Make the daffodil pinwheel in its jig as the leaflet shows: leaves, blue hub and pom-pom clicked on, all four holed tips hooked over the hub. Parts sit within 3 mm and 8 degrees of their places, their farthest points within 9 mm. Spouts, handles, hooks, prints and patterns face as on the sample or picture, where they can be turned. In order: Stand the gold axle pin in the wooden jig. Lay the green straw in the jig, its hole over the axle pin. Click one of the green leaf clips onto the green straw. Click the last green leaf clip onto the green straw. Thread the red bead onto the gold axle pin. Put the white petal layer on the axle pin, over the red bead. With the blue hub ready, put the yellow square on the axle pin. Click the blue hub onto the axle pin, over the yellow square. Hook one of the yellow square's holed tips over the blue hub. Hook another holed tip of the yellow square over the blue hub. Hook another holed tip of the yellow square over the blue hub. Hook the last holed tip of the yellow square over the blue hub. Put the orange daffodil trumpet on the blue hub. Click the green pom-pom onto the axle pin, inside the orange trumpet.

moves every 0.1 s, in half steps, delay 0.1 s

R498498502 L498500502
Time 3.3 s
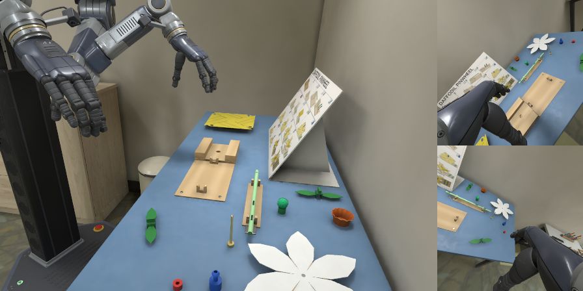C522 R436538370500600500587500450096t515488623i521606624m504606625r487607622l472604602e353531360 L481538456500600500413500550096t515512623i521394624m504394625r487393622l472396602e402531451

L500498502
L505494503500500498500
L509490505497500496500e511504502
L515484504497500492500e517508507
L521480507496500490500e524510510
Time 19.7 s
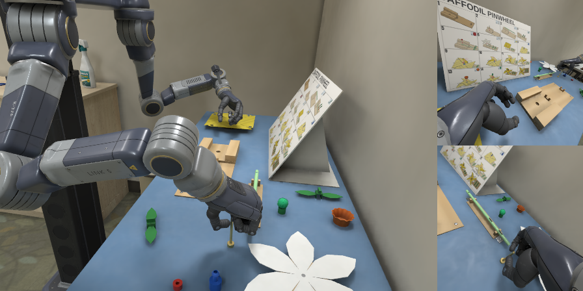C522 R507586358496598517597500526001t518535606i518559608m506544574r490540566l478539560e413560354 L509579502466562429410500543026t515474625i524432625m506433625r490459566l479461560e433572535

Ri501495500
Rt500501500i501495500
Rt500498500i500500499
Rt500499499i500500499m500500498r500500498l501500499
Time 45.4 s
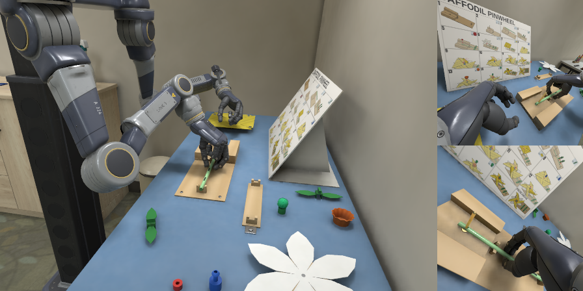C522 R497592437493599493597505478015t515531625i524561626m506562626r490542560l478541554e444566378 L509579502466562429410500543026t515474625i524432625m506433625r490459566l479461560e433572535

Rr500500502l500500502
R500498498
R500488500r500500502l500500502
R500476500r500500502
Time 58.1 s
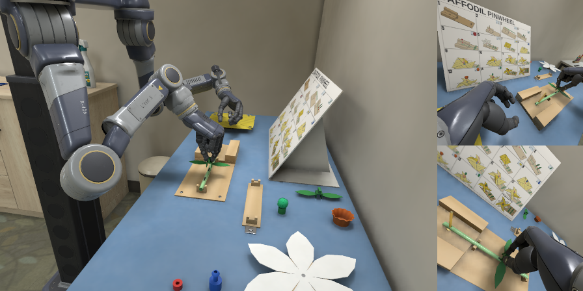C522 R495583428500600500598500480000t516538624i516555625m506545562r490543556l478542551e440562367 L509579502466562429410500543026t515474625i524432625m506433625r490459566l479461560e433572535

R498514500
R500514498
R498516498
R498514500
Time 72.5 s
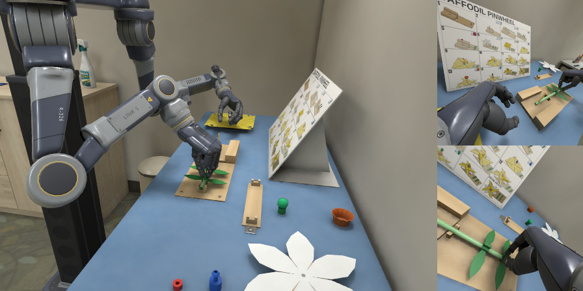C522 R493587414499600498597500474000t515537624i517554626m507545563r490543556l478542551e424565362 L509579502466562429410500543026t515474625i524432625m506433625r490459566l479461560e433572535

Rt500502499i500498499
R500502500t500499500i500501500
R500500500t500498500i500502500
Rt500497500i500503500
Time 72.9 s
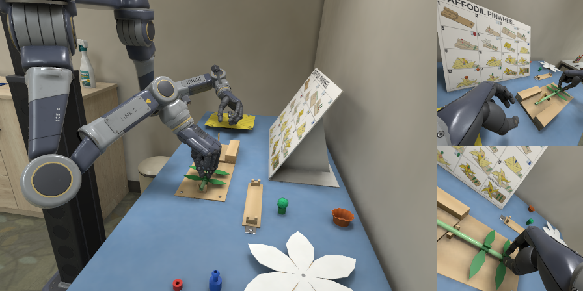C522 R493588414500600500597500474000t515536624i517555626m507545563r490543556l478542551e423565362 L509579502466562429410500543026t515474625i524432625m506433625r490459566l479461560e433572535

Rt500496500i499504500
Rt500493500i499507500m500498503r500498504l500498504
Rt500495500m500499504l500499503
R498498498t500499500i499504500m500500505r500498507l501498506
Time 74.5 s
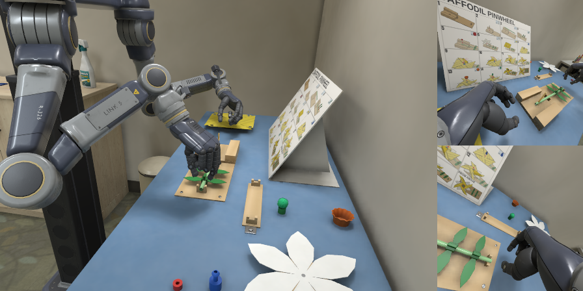C522 R491580393500600500591500459013t515527624i515566626m506543574r490540566l478539560e411561356 L509579502466562429410500543026t515474625i524432625m506433625r490459566l479461560e433572535

R486510405500520500500
R486510405500520500500
R486512403500520500500
R486510403500522500500
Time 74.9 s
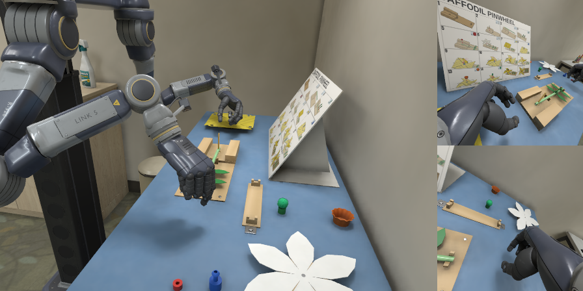C522 R488582374500600500585500447013t515527624i515566626m506543574r490540566l478539560e400559354 L509579502466562429410500543026t515474625i524432625m506433625r490459566l479461560e433572535

R486510405500522500500e467486496
R486510405498520500500
R486510405498520500500
R488510413500518498500
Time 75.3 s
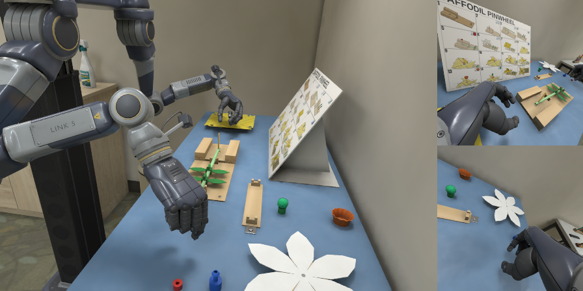C522 R485585349500600500574500433013t515527624i515566626m506543574r490540566l478539560e390555354 L509579502466562429410500543026t515474625i524432625m506433625r490459566l479461560e433572535

R490508425500516498500
R492504447500512500500e497492493
R494502469498508500500e499492492
R497500486
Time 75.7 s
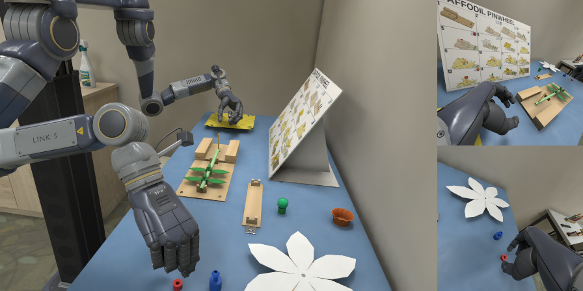C522 R483586335500600500566500425013t515527624i515566626m506543574r490540566l478539560e389554353 L509579502466562429410500543026t515474625i524432625m506433625r490459566l479461560e433572535

hold
hold
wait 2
R498500502
R499500504
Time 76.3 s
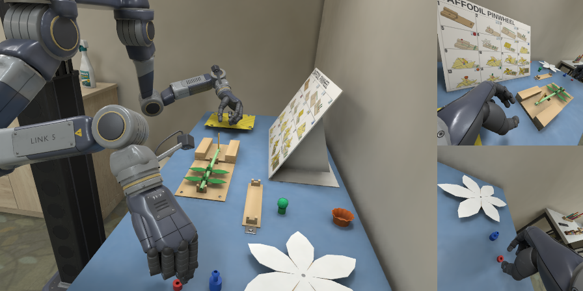C522 R483586334500600500566500425013t515527624i515566626m506543574r490540566l478539560e389554353 L509579502466562429410500543026t515474625i524432625m506433625r490459566l479461560e433572535

hold
hold
hold
R500508498502500500500
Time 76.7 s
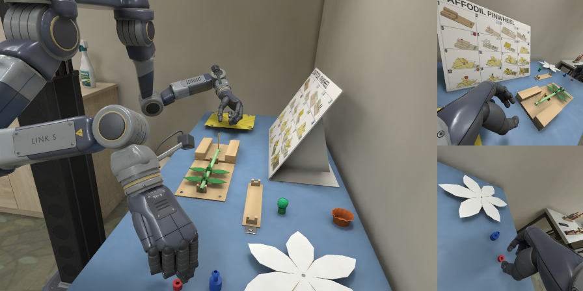C522 R483587334500600500566500425013t515527624i515566626m506543574r490540566l478539560e389554353 L509579502466562429410500543026t515474625i524432625m506433625r490459566l479461560e433572535

R500518498
R498526498
R498528498
R498522500
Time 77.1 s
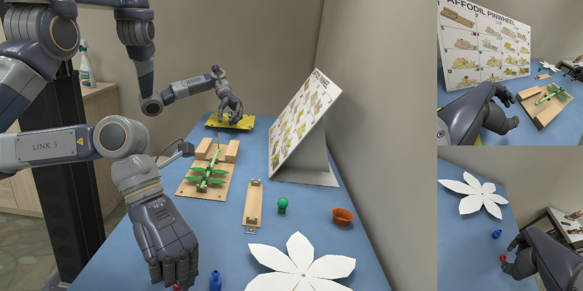C522 R483591334500600500566500425013t515527624i515566626m506543574r490540566l478539560e388555354 L509579502466562429410500543026t515474625i524432625m506433625r490459566l479461560e433572535

R498514500
R498506500
hold
Rt500504500i500495500
Rt500505500i500494500
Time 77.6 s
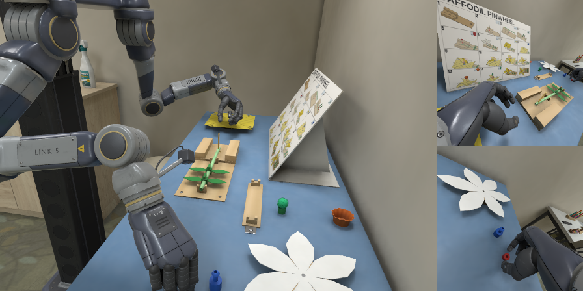C522 R483594334500600500566500425013t515527624i515566626m506543574r490540566l478539560e388556356 L509579502466562429410500543026t515474625i524432625m506433625r490459566l479461560e433572535

Rt500505500i500493500
Rt500505500i501492499
Rt500504500i501492499
Rt500501500i500496499
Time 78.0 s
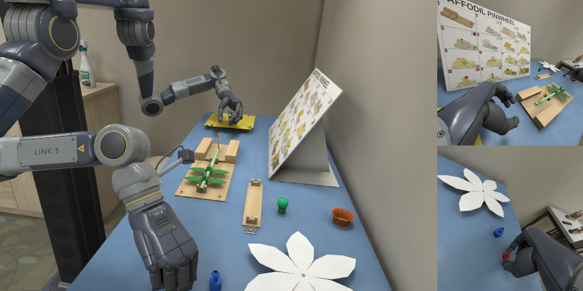C522 R483594333501600500566500425005t515532625i515560626m506543574r490540566l478539560e388556356 L509579502466562429410500543026t515474625i524432625m506433625r490459566l479461560e433572535

Rt501504498i501494498m500500498r500500498l501501498
Rm500500497r500500497
Rt500507498i501494498m500500497l501500497
Rt500506499i501494499m500500497r500500497l500500497
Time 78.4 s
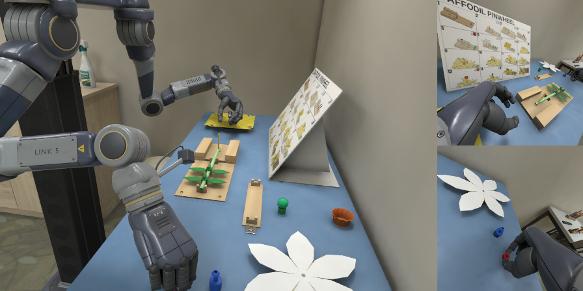C522 R483594334500600500566500425004t515532624i516558626m506543572r490540564l479539558e388556356 L509579502466562429410500543026t515474625i524432625m506433625r490459566l479461560e433572535

hold
hold
Rm500500498r500501499l500501499
hold
R498492502
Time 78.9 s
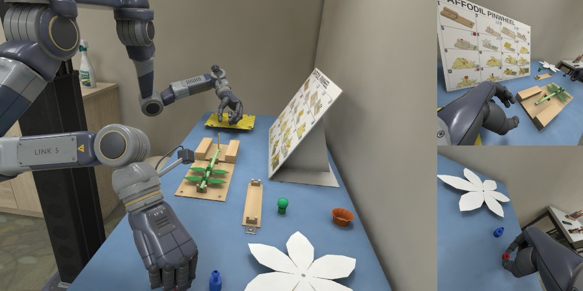C522 R483594334500600500566500425004t515532625i516558626m506544569r490541561l478540555e388556356 L509579502466562429410500543026t515474625i524432625m506433625r490459566l479461560e433572535

R498480502
R498456500
R498434502e513476469
R501420516500496500500e517468462
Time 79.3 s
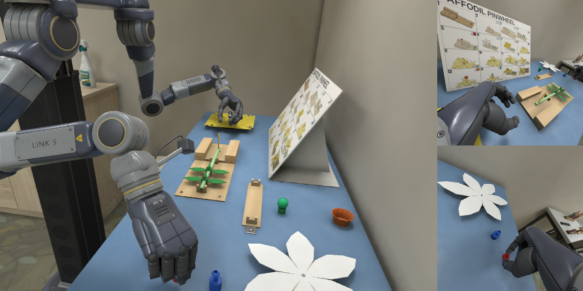C522 R483587334500600501566500425004t515532625i516558626m506544568r490541561l478540555e388555354 L509579502466562429410500543026t515474625i524432625m506433625r490459566l479461560e433572535

R504416534500492500500e526470463
R507436562500484500500e528482474
R510462588500478500500e530492484
R512480599500476500500
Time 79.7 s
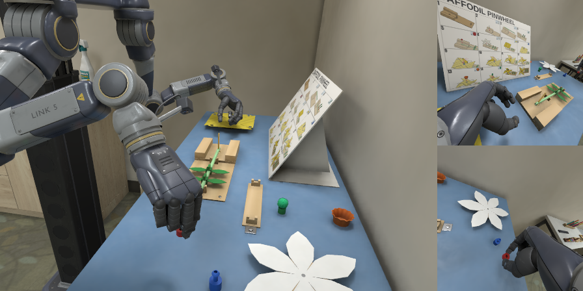C522 R485571347500600500574500433004t515532625i516558626m506544568r490541561l478540555e394549346 L509579502466562429410500543026t515474625i524432625m506433625r490459566l479461560e433572535

R513492603500476502500
R515498603500474500500
R515500601502474500500e548506497
R513500601502474500500e558502495
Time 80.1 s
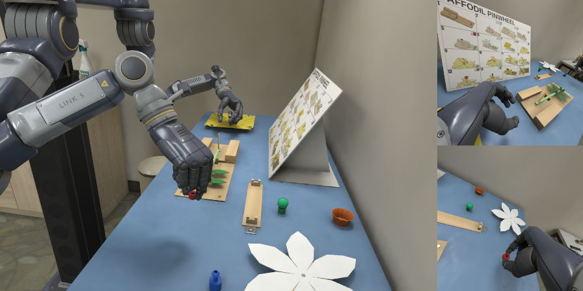C522 R488570367500600500584500446004t515532625i516558626m506544568r490541561l478540555e402551346 L509579502466562429410500543026t515474625i524432625m506433625r490459566l479461560e433572535

R513500603500476500500e567506498
R513502603500476500500e575508508
R513502601502474500500e576504514
R513500601502474500500
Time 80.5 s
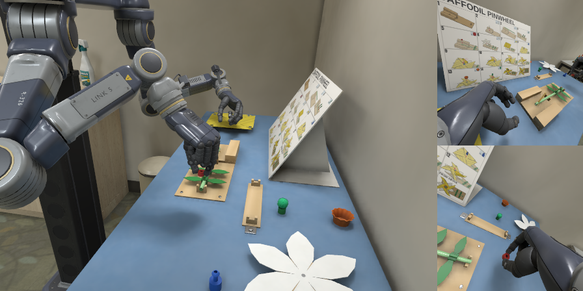C522 R492570393500600500594500466004t515532625i516558626m506544568r490541561l478540555e421552347 L509579502466562429410500543026t515474625i524432625m506433625r490459566l479461560e433572535

R513500601500476500500t502506498
R513500601500476500500
R513500601500474500500e584496537
R513500603502474500500e581492542
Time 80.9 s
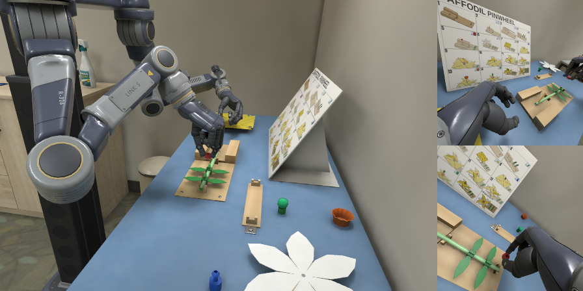C522 R495571416499600500599501485003t516533624i516558626m506544568r490541561l478540555e441553355 L509579502466562429410500543026t515474625i524432625m506433625r490459566l479461560e433572535

R513500601502474500500e576492549
R511500602502474500500e571492554
R513498601502476498500e566488559
R513500601500476498500e562484562
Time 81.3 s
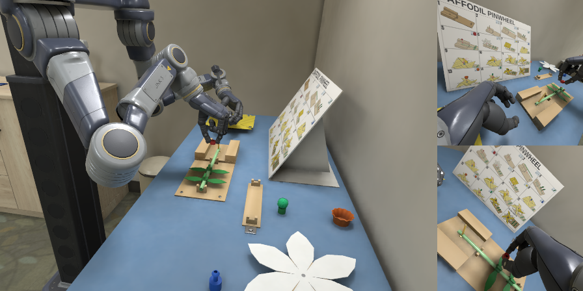C522 R498571436499600500600501502003t516533624i516558626m506544568r490541561l478540555e453551363 L509579502466562429410500543026t515474625i524432625m506433625r490459566l479461560e433572535

R512500599500474500500e554484561
R511500592502476500500e545484557
R508500578502480500500t499506499
R507498558502486500500
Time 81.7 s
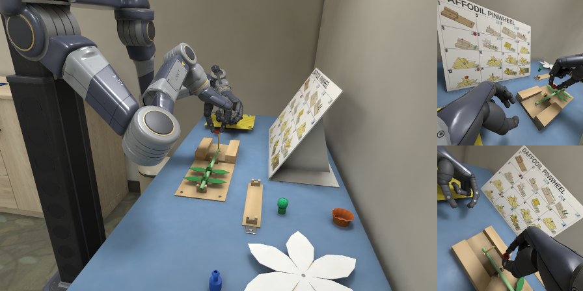C522 R501571457499600500598501520003t516533624i516558626m506544568r490541561l478540555e466547377 L509579502466562429410500543026t515474625i524432625m506433625r490459566l479461560e432572535

R505498538502490498500
R501500516
R498498502
hold
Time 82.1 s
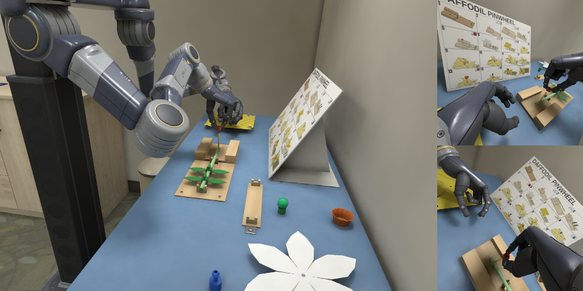C522 R502571465500600500597500526004t515533625i516558626m506544568r490541561l478540555e470546384 L509579502466562429410500543026t515474625i524432625m506433625r490459566l479461560e432572535

hold
R498500498
hold
R497500496
R497500494
hold
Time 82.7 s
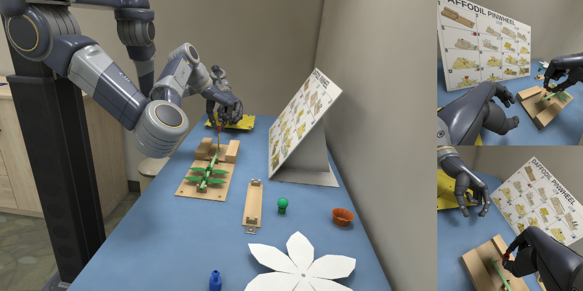C522 R502571464500600500597500526004t515533625i516558626m506544568r490541561l478540555e470546383 L509579502466562429410500543026t515474625i524432625m506433625r490459566l479461560e432572535

hold
hold
Rt502506499
hold
hold
